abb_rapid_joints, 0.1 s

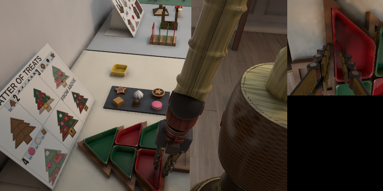R joints -44 6 59 103 -51 6 -11, 337 265 827, 15 3 -99, 95 26 15, 20. Torso joints 292. Camera 226 685 1481, 30 -70 -65, -92 -40 1
MoveAbsJ [-43.9,6.3,59.2,103.2,-50.6,6.0,-10.9], vmax, fine, tool0;
g_MoveTo 20.0;
Set_torso [292.1];

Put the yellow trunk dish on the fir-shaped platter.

MoveAbsJ [-42.7,7.8,52.0,108.9,-48.7,6.0,-13.6], vmax, fine, tool0;
